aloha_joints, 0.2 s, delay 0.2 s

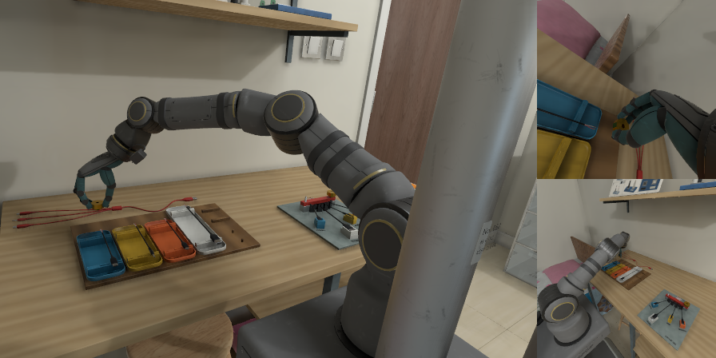R joints 0 62 49 54 -20 48 -40, 588 301 78, 0 0 -100, 39 92 0, 18, tips 13 23 104, 21 53 105, 5 55 105. Torso joints 473. Base. Camera -179 406 409, 77 -54 -33, -55 -83 9
[0.009, 1.076, 0.860, 0.944, -0.347, 0.838, -0.694, 0.23, 0.013, 0.023, 0.104, 0.021, 0.053, 0.105, 0.005, 0.055, 0.105, 0.473, 0.000, 0.000, 0.000]

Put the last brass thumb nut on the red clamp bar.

[0.403, 0.977, 0.999, 1.264, -0.261, 0.867, -0.988, 0.05, 0.014, 0.034, 0.102, 0.020, 0.048, 0.104, 0.005, 0.049, 0.103, 0.473, 0.000, 0.000, 0.000]
